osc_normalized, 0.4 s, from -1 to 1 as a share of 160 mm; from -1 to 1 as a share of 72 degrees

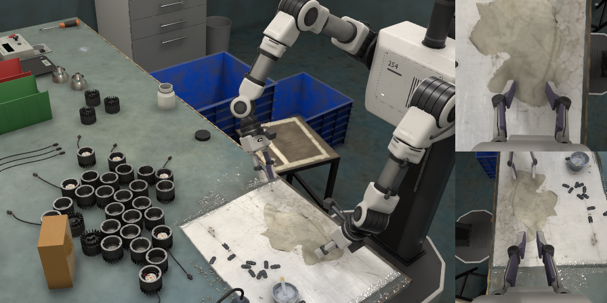R 589 -99 127, 0 62 -79, 100 0 0, 20. L 567 151 24, 1 -44 -90, -100 0 -1, 59. Camera 1404 722 1060, -50 -63 -59, -80 60 4

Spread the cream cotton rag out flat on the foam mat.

[-0.001, 0.003, 0.001, 0.000, 0.000, 0.000, 0.58, -0.023, 0.099, 0.000, 0.000, 0.000, 0.000, -0.21]
